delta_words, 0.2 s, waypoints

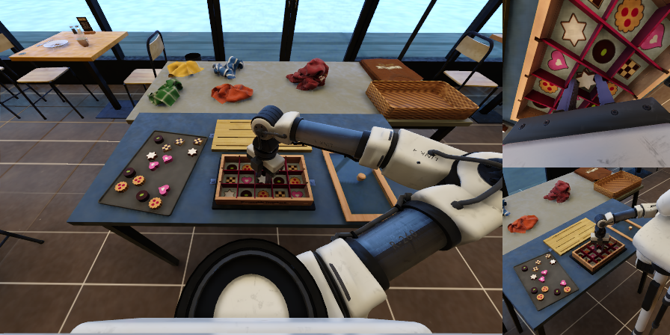R 40 494 351, 0 100 0, 70 0 -72, 33. Base. Head 0 52. Camera 511, 0 78 62, 100 0 0

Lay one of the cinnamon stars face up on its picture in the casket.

R tipaway 0 close 3
